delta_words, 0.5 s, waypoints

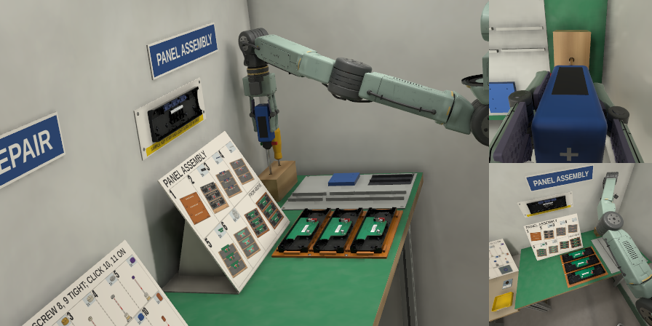R -1 476 2122, 1 100 0, -94 1 35, 42. Base. Camera 694, -3 27 96, 99 13 0

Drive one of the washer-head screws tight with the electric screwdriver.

R right 30 up 17 near 102 tipaway 0 close 10 B499500500
